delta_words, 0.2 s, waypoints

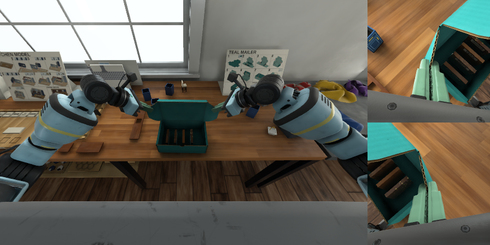R 138 373 388, -54 75 38, 53 -5 85, 2. L -150 374 391, 53 76 38, 54 5 -84, 2. Base. Head 0 50. Camera 1361, 0 77 64, 100 0 0

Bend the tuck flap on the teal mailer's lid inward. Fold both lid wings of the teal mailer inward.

R left 8 down 4 near 14 tipaway 1 cw 14 tipleft 1 close 1 L right 9 down 4 near 13 tipaway 2 ccw 15 tipright 1 close 2 B500500500
